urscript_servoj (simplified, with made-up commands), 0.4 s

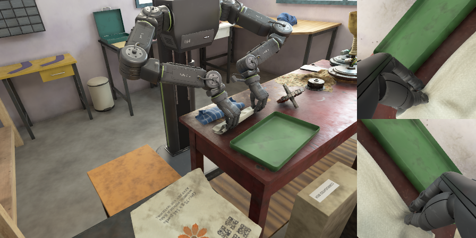R joints 68 45 -98 108 37 -52 60, 497 -118 792, -6 -1 -100, 93 37 -6, 0, tips 13 30 106, 17 42 105, 2 40 105, -11 38 102, -24 40 92. L joints 66 31 -99 110 29 -75 91, 471 52 793, -6 -1 -100, -100 1 6, 0, tips 14 -32 106, 19 -44 106, 3 -42 106, -10 -38 102, -23 -40 92. Torso joints 705. Base. Camera 1058 -676 1305, -74 42 -52, 53 84 -7
right: servoj([1.1819, 0.7863, -1.7056, 1.8815, 0.6494, -0.9035, 1.0418])
right: rq_move(255)
right: set_thumb([0.013, 0.030, 0.106])
right: set_index([0.017, 0.042, 0.105])
right: set_middle([0.002, 0.040, 0.105])
right: set_ring([-0.011, 0.038, 0.102])
right: set_little([-0.024, 0.040, 0.092])
left: servoj([1.1562, 0.5471, -1.7212, 1.9193, 0.4987, -1.3129, 1.5846])
left: rq_move(255)
left: set_thumb([0.014, -0.032, 0.106])
left: set_index([0.019, -0.044, 0.106])
left: set_middle([0.003, -0.042, 0.106])
left: set_ring([-0.010, -0.038, 0.102])
left: set_little([-0.023, -0.040, 0.092])
set_torso([0.705])
set_base([0.000, 0.000, 0.0000])

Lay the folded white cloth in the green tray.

right: servoj([1.1964, 0.7893, -1.7045, 1.8817, 0.6839, -0.9008, 1.0153])
right: set_thumb([0.014, 0.048, 0.099])
right: set_index([0.017, 0.033, 0.101])
right: set_middle([0.004, 0.036, 0.104])
right: set_little([-0.023, 0.040, 0.092])
left: servoj([1.1670, 0.5538, -1.7134, 1.9252, 0.5229, -1.3091, 1.5645])
left: set_thumb([0.015, -0.051, 0.099])
left: set_index([0.017, -0.032, 0.102])
left: set_middle([0.004, -0.038, 0.104])
left: set_little([-0.023, -0.041, 0.092])
set_base([0.000, 0.000, 0.0005])
